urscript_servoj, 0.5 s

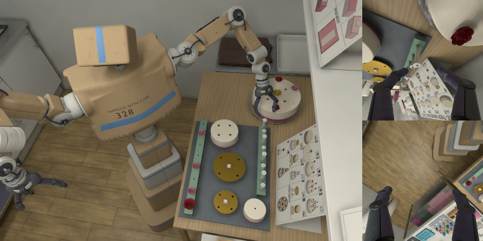R joints -7 146 16 101 -76 54 31, 306 -432 486, 0 0 -100, 0 100 0, 126, tips 0 -74 146, 0 74 147. L joints 56 108 -100 103 -15 10 -16, 261 588 157, 51 -12 -85, 24 97 1, 62, tips 0 40 146, 0 -39 146. Torso joints 574. Base. Camera 863 -104 1322, -55 20 -81, 48 87 -11
servoj([-0.1263, 2.5545, 0.2759, 1.7682, -1.3252, 0.9502, 0.5422]) # right
rq_move(0) # right
set_thumb([0.000, -0.074, 0.146]) # right
set_index([0.000, 0.074, 0.147]) # right
servoj([0.9711, 1.8814, -1.7516, 1.7952, -0.2602, 0.1826, -0.2869]) # left
rq_move(131) # left
set_thumb([0.000, 0.040, 0.146]) # left
set_index([0.000, -0.039, 0.146]) # left
set_torso([0.574])
set_base([0.000, 0.000, 0.0000])

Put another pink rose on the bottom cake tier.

servoj([0.8986, 1.8605, -1.6753, 1.9307, -0.3275, 0.2363, -0.5588]) # left
rq_move(130) # left
set_base([0.000, 0.000, -0.0003])
